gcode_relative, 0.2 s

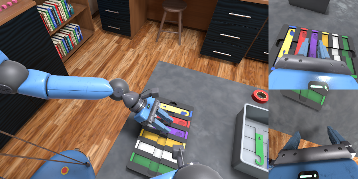R 468 -316 124, 0 0 -100, 96 -28 0, 94. L 604 -97 43, 55 -62 -56, -75 -67 0, 33. Camera 381 -310 616, 26 57 -78, 89 -45 -3

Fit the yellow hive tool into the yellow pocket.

T2 G91 G1 X16.8 Y14.7 Z13.7 A-0.2 B-0.1 C0.0 S33.3
